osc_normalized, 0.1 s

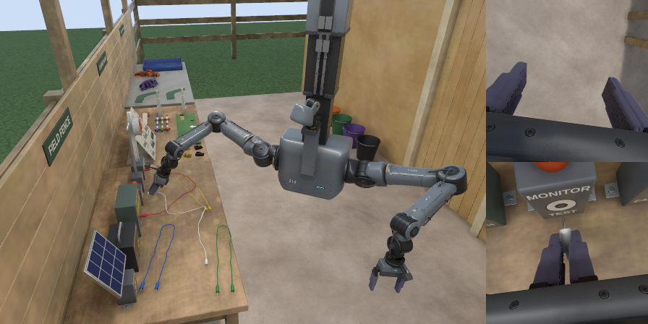R 247 -805 67, 26 -48 -84, -82 -57 7, 12. L 395 402 23, 14 -6 -99, 37 -92 11, 94. Base. Camera 1463 249 1127, -80 -34 -50, -39 92 0

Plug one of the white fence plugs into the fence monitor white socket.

[0.018, -0.026, 0.001, 0.000, 0.000, 0.000, 0.99, 0.000, 0.000, 0.000, 0.000, 0.000, 0.000, -1.00, 0.000, 0.000, 0.000]
